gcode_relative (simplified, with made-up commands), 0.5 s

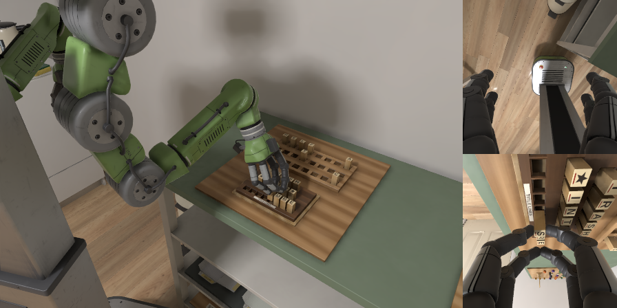R 262 -463 82, -20 -44 -88, 91 -42 0, 11, tips 18 -13 147, 18 14 147, -18 6 146, -18 -6 146. L 359 148 192, 0 0 -100, 0 -100 0, 126, tips 18 74 147, 18 -74 147, -18 -74 147, -18 74 147. Base. Camera -405 -518 665, 79 21 -58, 24 -97 -2

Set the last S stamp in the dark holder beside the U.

T1 G91 G1 X0.5 Y1.4 Z-8.5 A0.0 B0.0 C0.0 S0.0
